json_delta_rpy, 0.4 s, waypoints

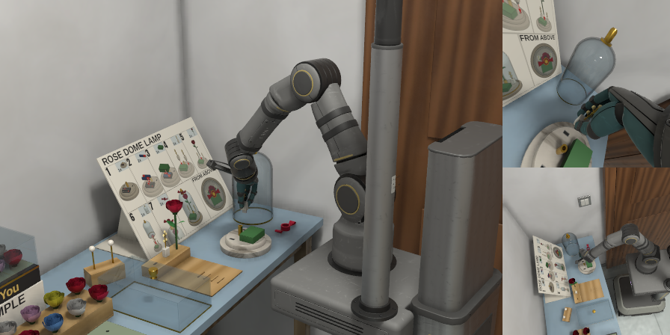R 497 -124 110, 20 5 -98, 16 -99 -2, 7, tips 13 29 104, 20 49 105, 5 49 105. Base. Camera -621 1214 867, 59 -73 -35, -78 -63 -2

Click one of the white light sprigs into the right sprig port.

{"arm": {"position": {"x": 0.3, "y": -1.7, "z": -34.1}, "rotation": {"roll": 0.1, "pitch": 0.1, "yaw": -1.7}, "grip": 0.00, "thumb": {"thumb_x": 2.0, "thumb_y": 17.5, "thumb_z": -6.5}, "index": {"index_x": -1.5, "index_y": -8.9, "index_z": -3.6}, "middle": {"middle_x": -0.5, "middle_y": -8.1, "middle_z": -3.7}}}
